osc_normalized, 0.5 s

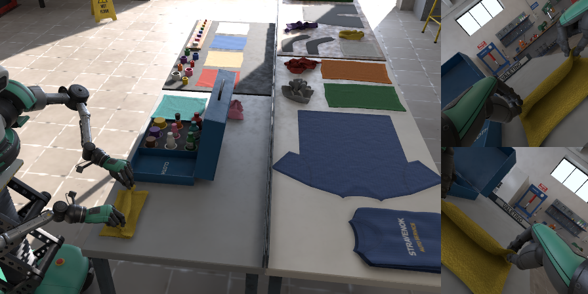R 561 -108 850, 51 15 -85, 81 25 53, 2, tips 16 36 125, 24 53 127, 8 54 127, -10 43 56, -22 42 51. L 534 104 856, 52 -14 -84, -81 24 -54, 0, tips 15 -37 125, 26 -49 125, 7 -49 126, -10 -43 56, -22 -42 51. Base. Camera 1071 -1169 2002, -10 81 -58, 99 12 0

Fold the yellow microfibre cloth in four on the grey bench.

[-0.121, -0.005, -0.063, 0.034, -0.139, 0.003, 1.00, 0.000, 0.000, 0.000, 0.000, 0.000, 0.000, 0.000, 0.000, 0.000, 0.000, 0.000, 0.000, 0.000, 0.000, 0.000, -0.152, 0.001, -0.077, -0.033, -0.130, 0.000, 1.00, 0.000, 0.000, 0.000, 0.000, 0.000, 0.000, 0.000, 0.000, 0.000, 0.000, 0.000, 0.000, 0.000, 0.000, 0.000, 0.000, 0.000, 0.000]
